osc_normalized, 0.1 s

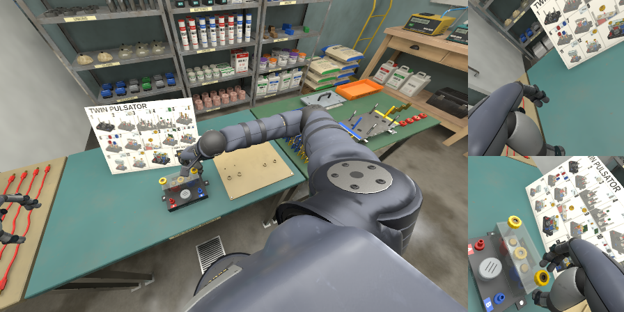R 473 -143 110, 1 0 -100, 95 32 1, 37, tips 15 20 125, 24 72 125, 6 72 125, -10 41 66, -21 39 60. L 543 295 196, 2 1 -100, -96 28 -2, 75, tips 15 -2 124, 24 -91 126, 7 -92 126, -10 -41 66, -22 -39 59. Base. Head -39 51. Camera 109 -49 616, 49 -39 -78, -63 -78 0

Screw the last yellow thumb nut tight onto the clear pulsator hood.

[0.000, 0.000, 0.000, 0.000, 0.000, 0.000, 0.24, 0.000, 0.000, 0.000, 0.000, 0.000, 0.000, 0.000, 0.000, 0.000, 0.000, 0.000, 0.000, 0.000, 0.000, 0.000, 0.000, 0.000, 0.000, 0.000, 0.000, 0.000, -0.56, 0.000, 0.000, 0.000, 0.000, 0.000, 0.000, 0.000, 0.000, 0.000, 0.000, 0.000, 0.000, 0.000, 0.000, 0.000, 0.000, 0.000, 0.000, 0.000, 0.000]
